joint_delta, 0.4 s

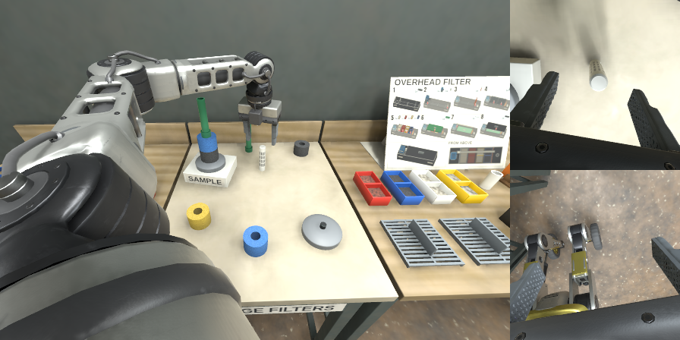R joints -16 125 43 121 -50 90 -131, 315 -252 1110, 0 0 -100, 0 -100 0, 110. L joints 106 77 -107 83 -91 82 -141, 451 514 942, 12 7 -99, 54 -84 0, 72. Torso joints 379. Base. Head 53 38. Camera 92 69 1265, 47 63 -62, 80 -60 0

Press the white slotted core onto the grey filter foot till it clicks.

R500501500500500500500500 L482500495503498478506476 B500500500
